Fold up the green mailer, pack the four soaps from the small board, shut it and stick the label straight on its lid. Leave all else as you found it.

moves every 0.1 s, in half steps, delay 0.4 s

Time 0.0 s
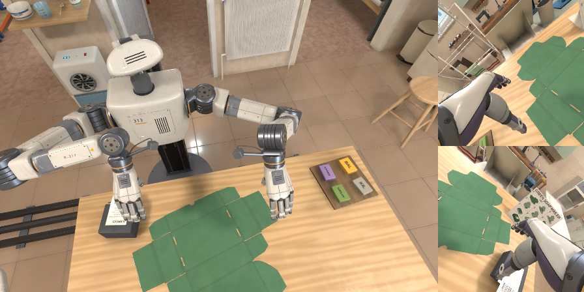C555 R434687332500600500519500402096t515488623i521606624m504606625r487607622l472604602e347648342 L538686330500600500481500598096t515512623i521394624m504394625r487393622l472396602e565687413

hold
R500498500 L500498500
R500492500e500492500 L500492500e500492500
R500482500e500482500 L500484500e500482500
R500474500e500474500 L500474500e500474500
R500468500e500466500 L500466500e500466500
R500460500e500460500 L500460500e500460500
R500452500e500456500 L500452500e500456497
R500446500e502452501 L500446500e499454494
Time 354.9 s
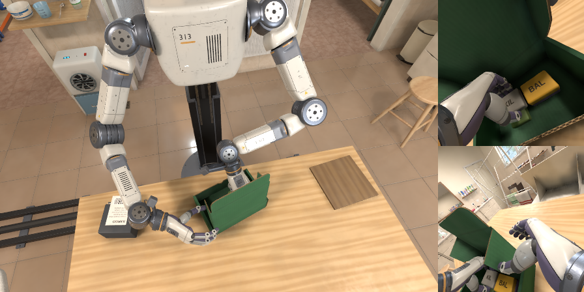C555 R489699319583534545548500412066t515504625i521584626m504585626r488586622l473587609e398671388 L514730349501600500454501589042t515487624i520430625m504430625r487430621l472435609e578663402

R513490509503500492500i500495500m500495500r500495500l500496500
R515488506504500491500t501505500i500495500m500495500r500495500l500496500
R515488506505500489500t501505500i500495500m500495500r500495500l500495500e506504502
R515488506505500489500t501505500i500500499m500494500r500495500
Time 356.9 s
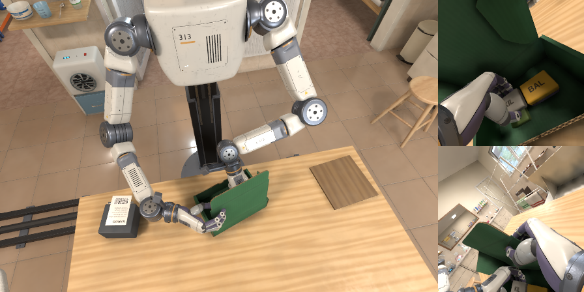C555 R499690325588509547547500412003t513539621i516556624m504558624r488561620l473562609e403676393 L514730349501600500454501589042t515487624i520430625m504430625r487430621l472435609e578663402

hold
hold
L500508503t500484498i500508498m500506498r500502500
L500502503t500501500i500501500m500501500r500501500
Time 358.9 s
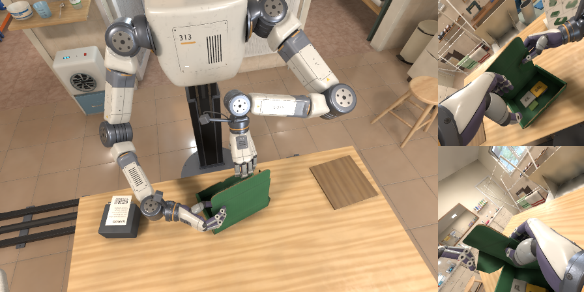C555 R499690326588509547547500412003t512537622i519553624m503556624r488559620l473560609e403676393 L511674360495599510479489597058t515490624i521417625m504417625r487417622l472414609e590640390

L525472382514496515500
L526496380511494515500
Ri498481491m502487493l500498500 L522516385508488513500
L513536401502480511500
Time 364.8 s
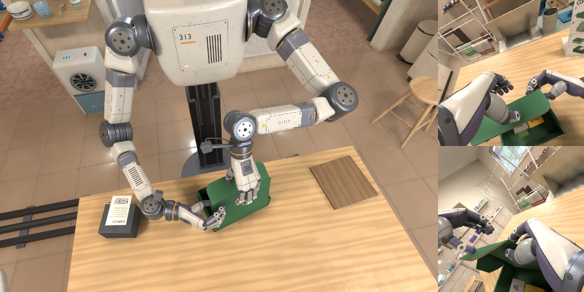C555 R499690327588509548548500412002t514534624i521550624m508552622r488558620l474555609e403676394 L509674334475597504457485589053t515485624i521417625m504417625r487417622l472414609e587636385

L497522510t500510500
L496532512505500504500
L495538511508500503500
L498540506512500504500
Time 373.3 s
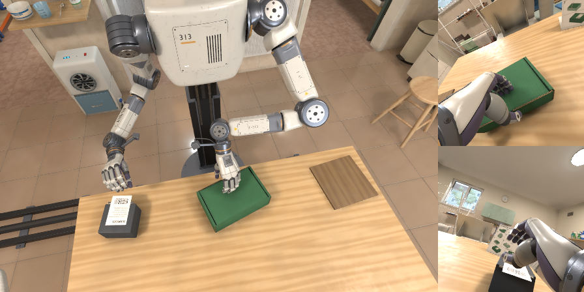C555 R409705357537542417494412453031t515524624i521570625m504570625r488570622l473573609e425674473 L499717360482598489455501589052t515487624i521420625m504420625r488419621l472417609e578660398

R509538487544514515500e464468543
R515530483543506509500e454470536 Lr500498501
R511516491524502505500e471482519
Re491494506
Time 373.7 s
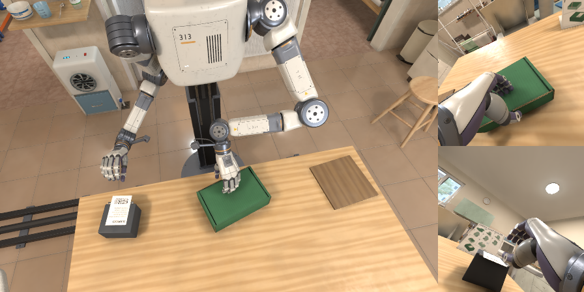C555 R400709364507537407496407463031t515524624i521570625m504570625r488570622l473573609e429672477 L499717360482598490455501589052t515487624i521420625m504420625r488419621l472417609e578660398

R501500498503500500500 Lm499498501
R501500498 Lm499498501
R501500498 Lm499498502
L503502500502502501500t500495500i500505500m500504501r500504500l500504500
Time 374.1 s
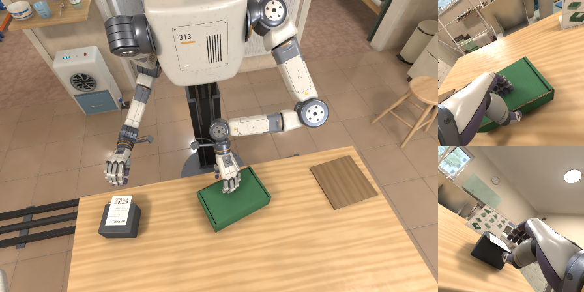C555 R402715363500557418500418443031t515524624i521570625m504570625r488570622l473573609e423668482 L499717361482598490455501589052t515487624i521420625m504419625r487419622l472417609e578660398

L510478497500514500500r500505500
L518452496500528497500t500495500i500505500m500505500r500505500l500504500
L528454493498542496500t500496500i500504500m500505499r500505500l500504500
L532476494499552494500t500501500i500499500m500501499l500504500e568436498
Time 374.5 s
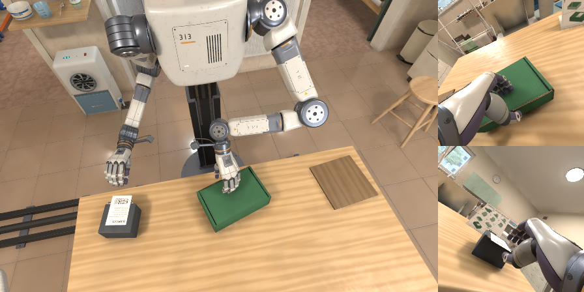C555 R402715363500557418499418443031t515524624i521570625m504570625r488570622l473573609e423668482 L499717361483598490455501589052t515487624i521420625m504419625r487419622l472417609e578660398

L538492493498556493500t500494499i500503500m500502499e568432502
L536494492498558493500t499498500i500501500m500502500e564430507
L536494492498558493500t500493499i500504500m500502500e559432511
L536494492498558493500t500502500i500499500m500499500e552432511
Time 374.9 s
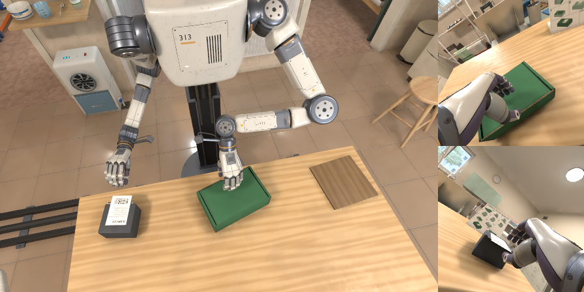C555 R402715363500557418499418443031t515524624i521570625m504570625r488570622l473573609e423668482 L503710360483598493476502597040t516481624i521426625m504426625r487425622l472423609e589650397

L538494493496558492500t500494499i500503500m500501500e546430509
L538494493497558490500t500502501i500499501m500500501
L536494492499558492500t500502501i500499500
L533494492499558492500
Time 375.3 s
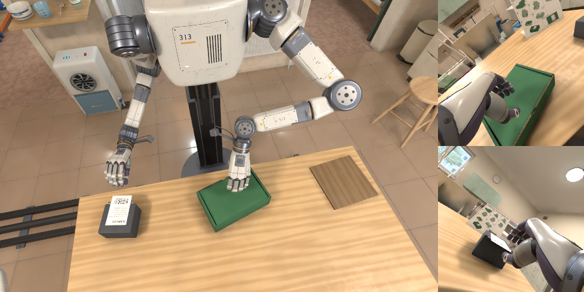C555 R402715363500557418500418443031t515524624i521570625m504570625r488570622l473573609e423668482 L510709359487599498517504598034t515476624i521428625m504427625r487427622l472425609e601636399

L535494493498558493500
L535494493498558493500e487398461
L535494493498558493500
L533494492499554492500
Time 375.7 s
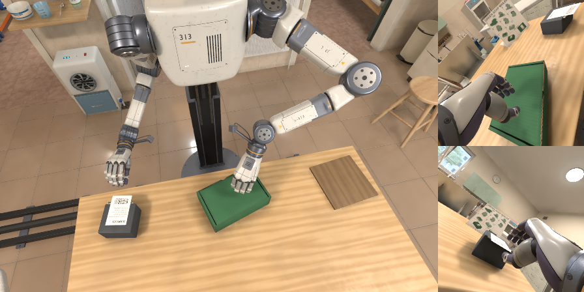C555 R402715363500557418500418443031t515524624i521570625m504570625r488570622l473573609e423668482 L518708357493600500555504583036t515478624i521428625m504427626r487427622l472425609e607622398

L522498494499534494500
L511498495500514497500
hold
hold
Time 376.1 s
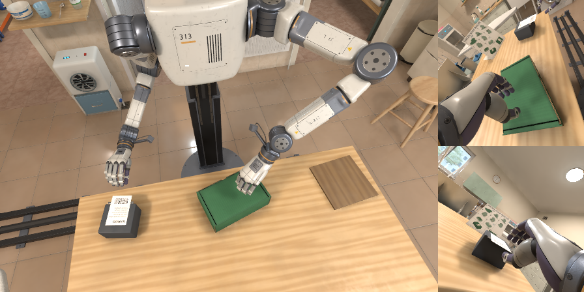C555 R402715363500557418500418443031t515524624i521570625m504570625r488570622l473573609e423668482 L525706356498600500584502554036t515478624i521427625m504427626r487427622l472425609e602601389

hold
R500508483e491512489
R500516466e488522476
R503520455e489526465
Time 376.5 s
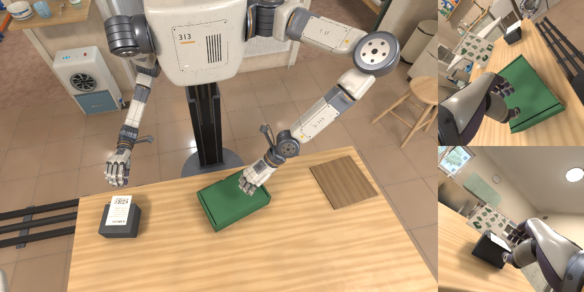C555 R402715363500557418499418443031t515524624i521570625m504570625r488570622l473573609e423667482 L527706355500600499589501545036t515478624i521427625m504427626r487427622l472425609e599597387

R503518455
R502516457
R501512461
R502506474
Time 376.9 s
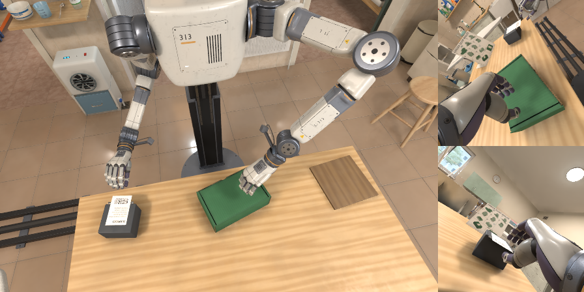C555 R402717358500557418499418443031t515524624i521570625m504570625r488570622l473573609e421671478 L527706356500600500589500545036t515479624i521427625m504427626r487427622l472425609e599597387

R500502490
hold
hold
hold
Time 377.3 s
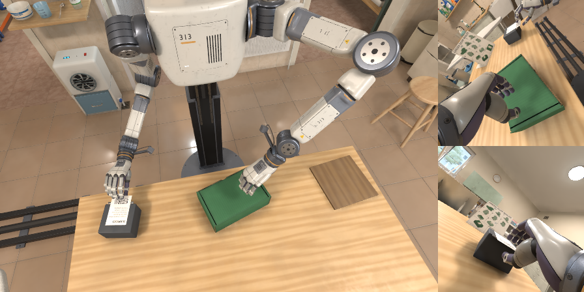C555 R403720350500557418500418443031t515524624i521570625m504570625r488570622l473573609e421675471 L527706356500600500589500545036t515479624i521427625m504427626r487427622l472425609e599597387

hold
hold
R499500502
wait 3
Rt500505500i500496500m500496500r500495500l500495500
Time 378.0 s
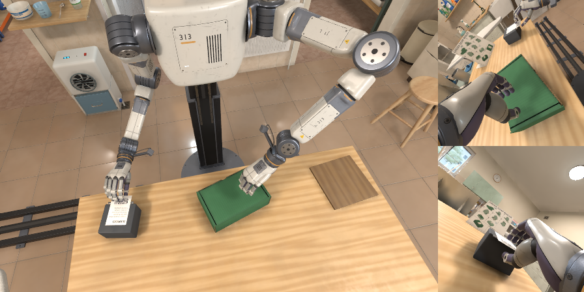C555 R403720349500557418500418443031t515524624i521570625m504570625r488570622l473573609e421675471 L527706356500600500589500545036t515478624i521427625m504427626r487427622l472425609e599597387

hold
Rt500505500i500496500m500496500r500494500l500495500
Rt500504500i500496500m500496500r500495500l500495500
Rt500504500i500496500m500496500r500494500
Rt500504500i500496500m500496500r500494500l500496500
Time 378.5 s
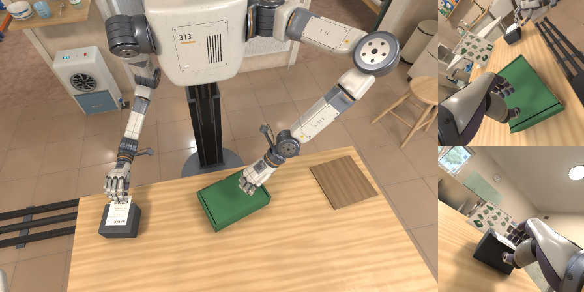C555 R403720350500557418499418443026t515526624i521568625m504568625r488568622l473570609e421675471 L527706356500600500589500545036t515479624i521427625m504427626r487427622l472425609e599597387

Rt500504500i500496500m500496500r500494500l500496500
Rt499504500i500496500m500496500r500494500l500496500
Rt499504500i500496500m500496500r500494500l500496500
Rt500504500i500496500m500495500r500495500l500496500
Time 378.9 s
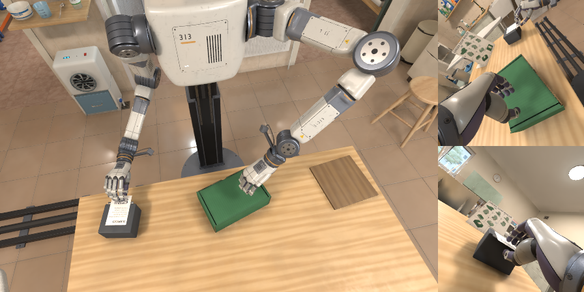C555 R403720350500557418499418443016t516532624i521563625m504563625r488560622l473565609e421675471 L527706356500600500589500545036t515479624i521427625m504427626r487427622l472425609e599597387

Rt500505500i500496500m500495500r500499499l500496500
Rt500505500i500495500m500495500l500496500
Rt500506500m501500500l500496500
Rt501506498i500498499m501498499r500499500l500496500
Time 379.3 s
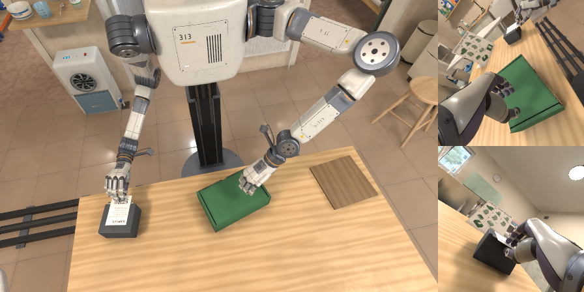C555 R403720350500557418500418443006t515537624i521558625m504558625r487554622l473559609e421675471 L527706356500600500589500545036t515478624i521427625m504427626r487427622l472425609e599597387

Rt501509496i500497498m501497498
Ri500496498
R500502497
Rr501498499
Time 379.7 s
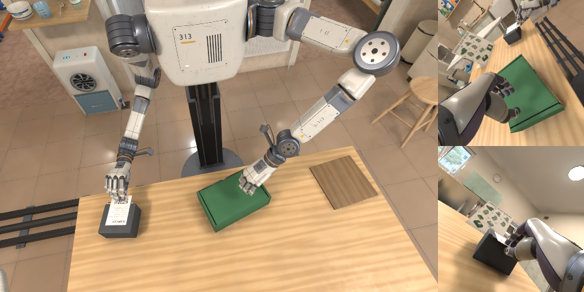C555 R403720350500557418500418443004t515537626i521555626m504557626r487553621l473554609e421675471 L527706356500600499589500545036t515479624i521427625m504427626r487427622l472425609e599597387

Rt501508498i500495498m500497499
Rt501509497m500496499
Rt501510497i499494498
hold
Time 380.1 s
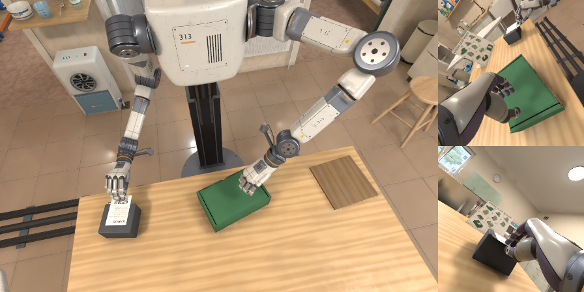C555 R403719350500557418500418443001t515539624i521555625m504556625r487553622l473552609e421675471 L527706356500600500589500545036t515479624i521427625m504427626r487427622l472425609e599597387

hold
hold
hold
hold
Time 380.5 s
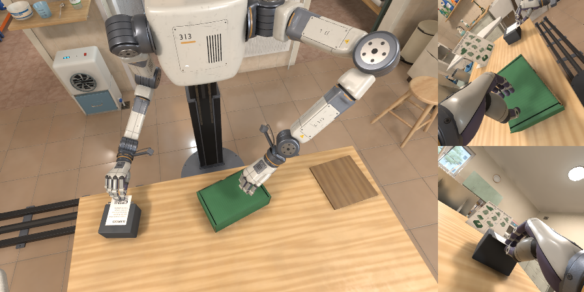C555 R403719350500557418500418443001t515540624i521555625m504556625r488553621l473552609e421675471 L527706356500600500589500545036t515479624i521427625m504427626r487427622l472425609e599597387

R500478503e506494512
R500452507
R499436514
R499430522
R501432523
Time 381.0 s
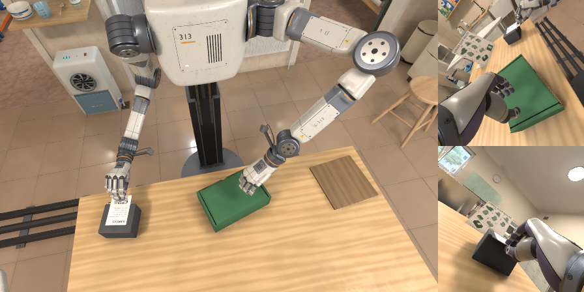C555 R403718350500557418500418443000t515541624i520554625m504555625r488553621l473552609e421675472 L527706356500600500589500545036t515479624i521427625m504427626r487427622l472425609e599597387

R507438518502498501500
R540454502508486503500e475478524
R575472486512472504500e450484508
R595480475515466506500e414484492
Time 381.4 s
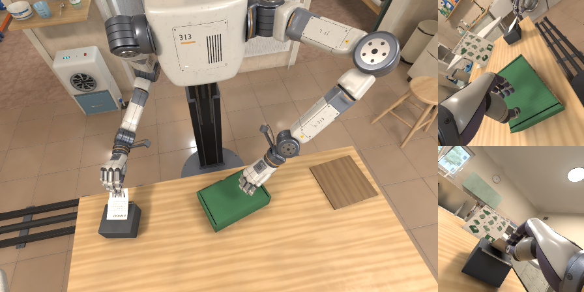C555 R403705353500557418500418443000t515542623i520554625m504554625r488551621l473552609e420669480 L527706356500600500589500545036t515479624i521427625m504427626r487427622l472425609e599597387

R599484476518466506500e384480475
R600484479518466506500
R601484477518464506500i500494498m500497499l500499500
R601482477518464506500
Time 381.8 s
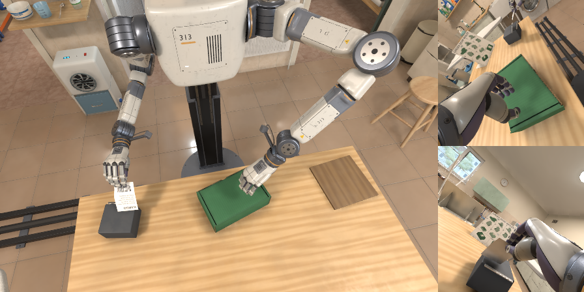C555 R416698352510564424511423437000t515542623i520554625m504554625r488551621l473552609e410665482 L527706356500600500589500545036t515478624i521427625m504427626r487427622l472425609e599597387

R602484476519464504500e344464341
R604484477518466503500e366458310
R600486479516468505500e408460307
R600492492510480503500e470494354
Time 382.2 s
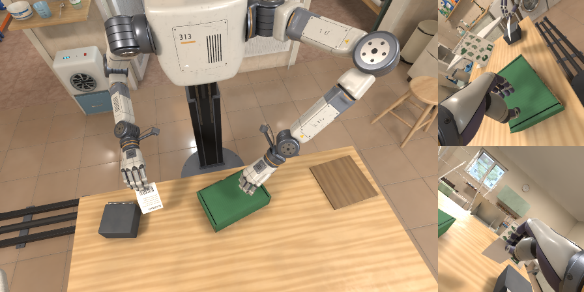C555 R437695348524573437530432433000t515542623i521554625m504554625r488551621l473552609e381660466 L527706356500600500589500545036t515479624i521427625m504427626r487427622l472425609e599597387

R608498505503492500500
R617502516494502495500
R621504521490508493500
R619506523489510492500e628596542
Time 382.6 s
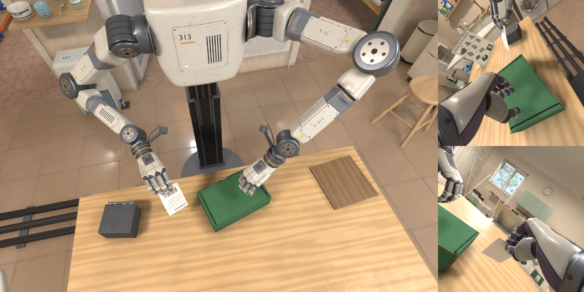C555 R458693345533580451546440434000t515542623i521553625m504554625r488551621l473551609e363655431 L527706355500600500589500545036t515478624i521427625m504427626r487427622l472425609e599597387

R621506521489510492500e640586553
R619506520490512493500e645568556
R612506520491512491500e639548554
R577504514e593524538
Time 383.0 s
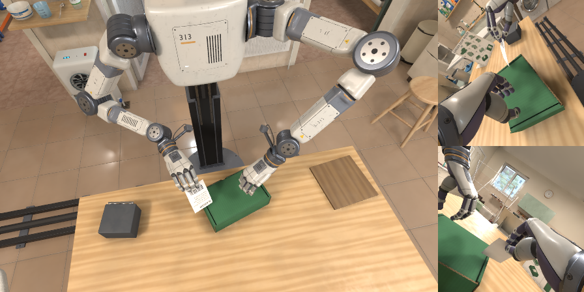C555 R482693349535576445540435435000t515542623i521554625m504554625r488551621l473551609e383673431 L527706356500600500589500545036t515479624i521427625m504427626r487427622l472425609e599597387

R531504508497502498500t500506498m500496498e538508516
Re504500501
R496502499
hold
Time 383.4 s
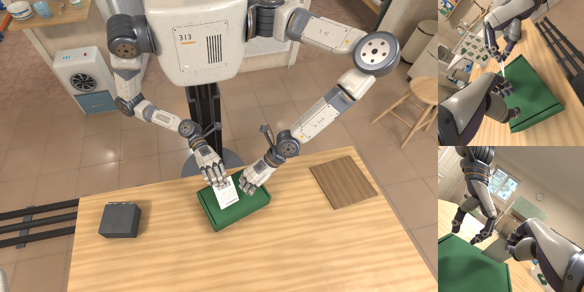C555 R504694352534571438532430437000t515542623i521554625m504554625r488551621l473551609e409684442 L527706356500600500589500545036t515478624i521427625m504427626r487427622l472425609e599597387

hold
hold
R503498500
hold
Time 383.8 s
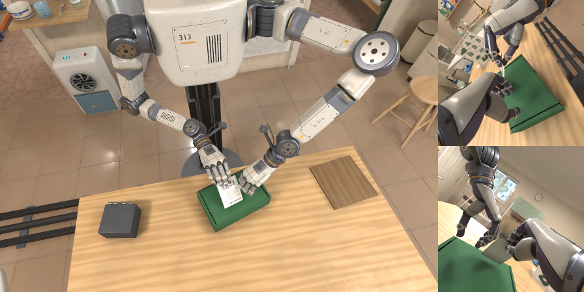C555 R504695352534571438532429437000t515542624i521553625m504554625r488551621l473551609e409684442 L527706355500600500589500545036t515478624i521427625m504427626r487427622l472425609e599597387

hold
hold
hold
R504510488
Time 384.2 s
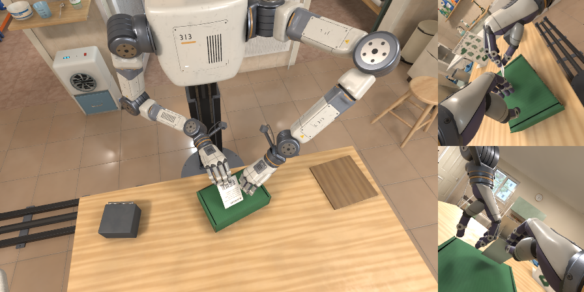C555 R504694352534571438532429437000t515542624i521553625m504554625r488551621l473551609e410684442 L527706356500600500589500545036t515479624i521427625m504427626r487427622l472425609e599597387

R507518478500498500500
R501528491
R491534516
R486536529
R485536531e499490546
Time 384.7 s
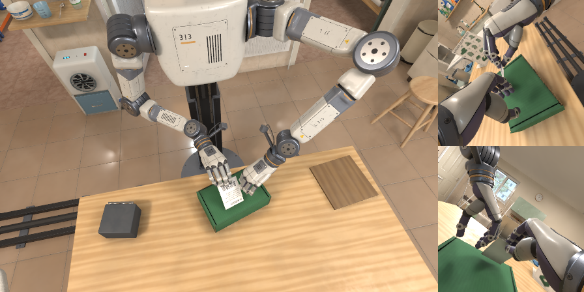C555 R505696350534570438532429437000t515542624i521553625m504554625r488551621l473551609e410684440 L527706356500600500589500545036t515478624i521427625m504427626r487427622l472425609e599597387

R487540528
R488544523 L495502496
R491542516 L473510486
R493538512 L449520475
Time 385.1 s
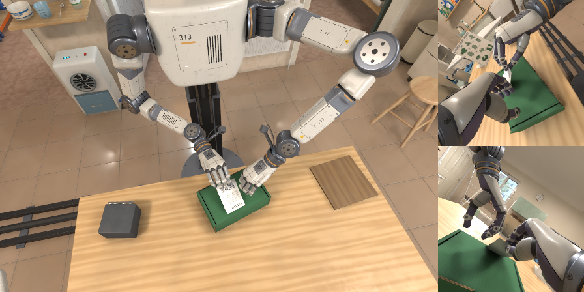C555 R503703354535570438533429438000t515542624i521553625m504554625r488551621l473551609e410683447 L527706356500600500589500545036t515479624i521427625m504427626r487427622l472425609e599597387

R494532508 L432524468501498498500
R495524506 L430524466
R498514503 L434528469
L441530472
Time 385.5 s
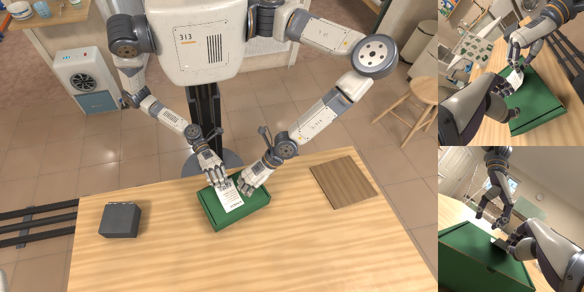C555 R501711358534570438533429437000t515542624i521553625m504554625r488551621l473551609e409682450 L522708353500600500589500545036t515479624i521427625m504427626r487427622l472425609e596600384

L463522483
L486508492
hold
hold
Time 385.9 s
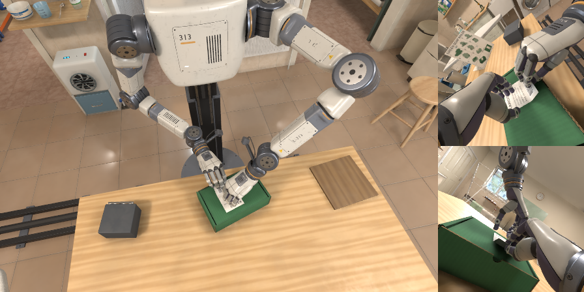C555 R500715359535570438533429438000t515542624i521553625m504553625r488552621l473551609e408682449 L509714347501600501589499546036t515479624i521427625m504427626r487427622l472425609e584606376

hold
hold
R498502499
hold
